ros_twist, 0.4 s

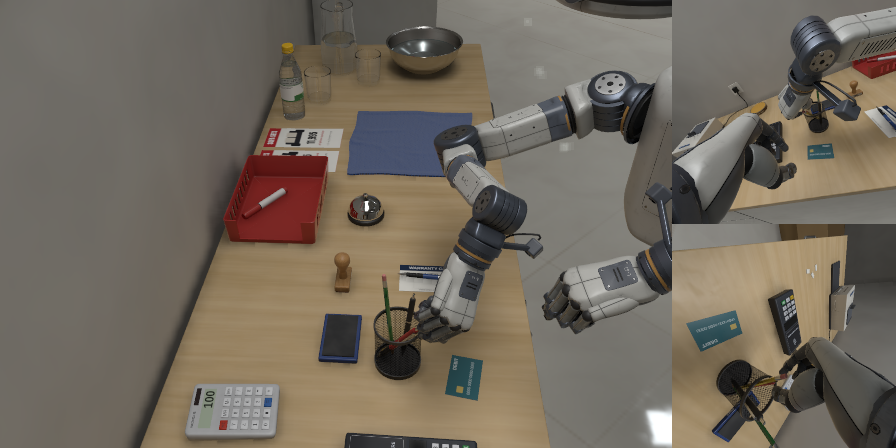R 526 -166 134, 31 -58 -75, 60 73 -32, 8, tips 15 30 124, 16 63 125, 6 44 75, -10 40 66, -21 39 60. L 415 -3 211, 3 -31 -95, -84 51 -20, 10, tips 15 -29 124, 15 -64 126, 6 -43 74, -10 -40 66, -22 -39 60. Camera 1027 299 888, -46 -63 -63, -78 63 -5

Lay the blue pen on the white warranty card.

right_twist: {linear: {x: 0.011, y: -0.024, z: -0.043}, angular: {x: 0.00, y: 0.01, z: 0.00}}
right_gripper: {position: 0.008}
right_thumb: {thumb_x: 0.000, thumb_y: 0.000, thumb_z: 0.000}
right_index: {index_x: 0.000, index_y: 0.000, index_z: 0.000}
right_middle: {middle_x: 0.000, middle_y: 0.000, middle_z: 0.000}
right_ring: {ring_x: 0.000, ring_y: 0.000, ring_z: 0.000}
right_little: {little_x: 0.000, little_y: 0.000, little_z: 0.000}
left_twist: {linear: {x: 0.000, y: 0.000, z: 0.000}, angular: {x: 0.00, y: 0.00, z: 0.00}}
left_gripper: {position: 0.010}
left_thumb: {thumb_x: 0.000, thumb_y: 0.000, thumb_z: 0.000}
left_index: {index_x: 0.000, index_y: 0.000, index_z: 0.000}
left_middle: {middle_x: 0.000, middle_y: 0.000, middle_z: 0.000}
left_ring: {ring_x: 0.000, ring_y: 0.000, ring_z: 0.000}
left_little: {little_x: 0.000, little_y: 0.000, little_z: 0.000}
